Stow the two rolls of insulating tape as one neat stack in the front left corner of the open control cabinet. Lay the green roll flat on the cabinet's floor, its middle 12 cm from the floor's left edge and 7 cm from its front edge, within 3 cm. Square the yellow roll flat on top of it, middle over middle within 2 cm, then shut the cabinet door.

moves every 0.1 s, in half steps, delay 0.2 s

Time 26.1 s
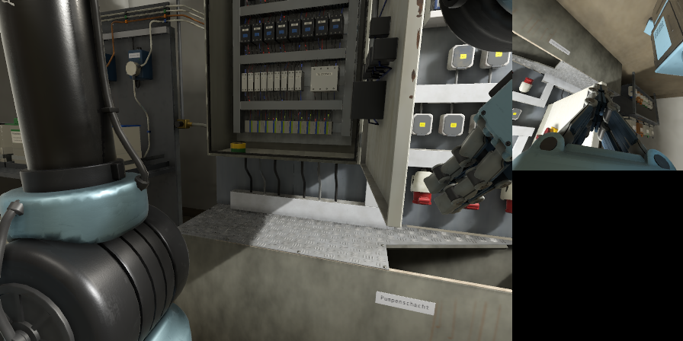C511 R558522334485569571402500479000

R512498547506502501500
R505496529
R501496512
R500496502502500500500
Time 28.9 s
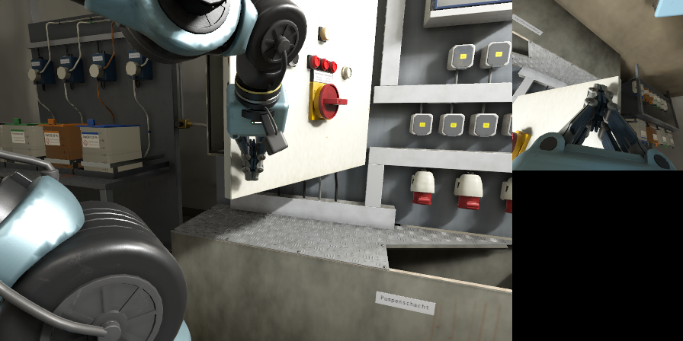C511 R497522381495575566400500493000

R454494544498502500500
R454496544498502502500
R454496548498504502500
R451496552498504500500
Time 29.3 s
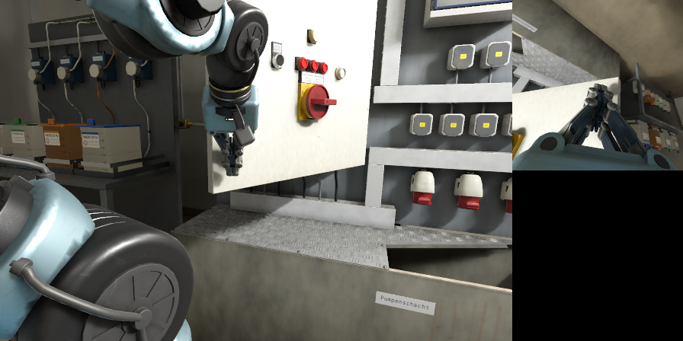C511 R487522390497577564400500495000

R451496556498502500500
R448496564498502502500
R445496571498504502500
R443496579500504500500
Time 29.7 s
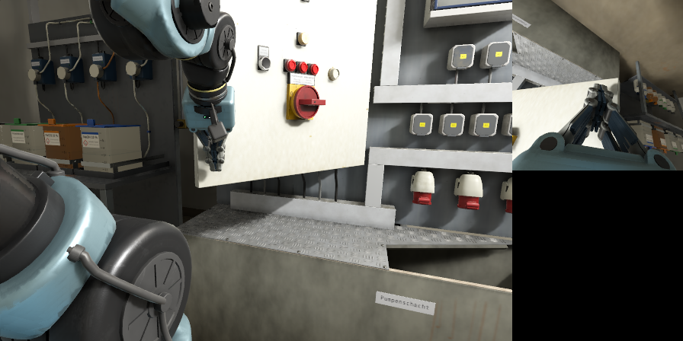C511 R478522402499578562400500498000

R444498585500504500500
R446498591500504502500
R449498596500504502500
R453498596500504502500
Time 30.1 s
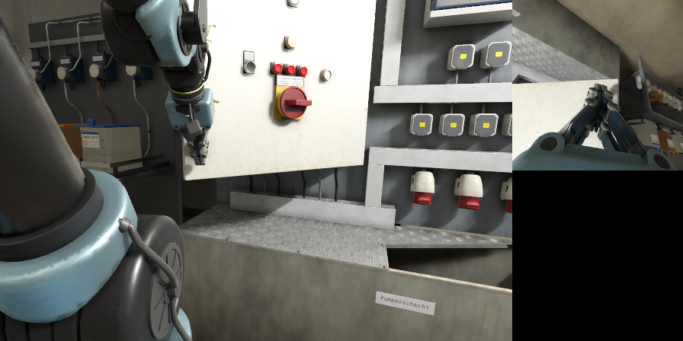C511 R467522420502579562400501502000

R457498597500504500500
R463496599500506500500
R467496601500506500500
R473498602500504500500
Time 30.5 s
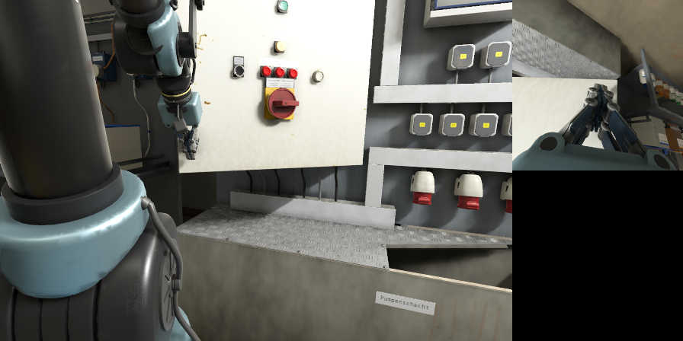C511 R457522441504579561400501506000

R477498602500504502500
R481496605502504500500
R485496605502506500500
R490498606500506500500
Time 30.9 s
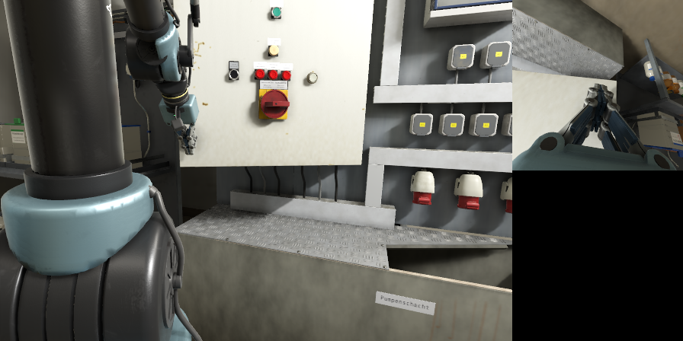C511 R452522464506579561401500510000

R494498606500506500500
R499498602
R503498599502504500500
R506498591502506500500
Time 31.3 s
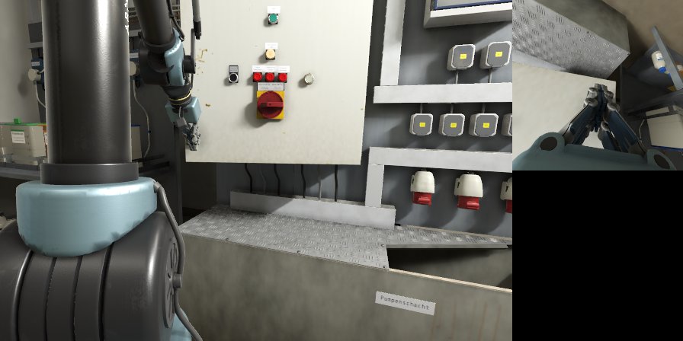C511 R451522491509579561401500514000

R509498581500506500500
R510496571500504500500
R511498561
R508498549502502500500
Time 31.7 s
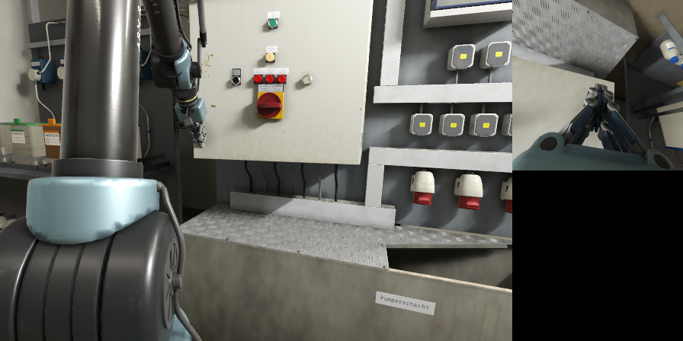C511 R453522507511579560402500518000

R506498541
R505498531500502498500
R504498520
R501498512502502500500
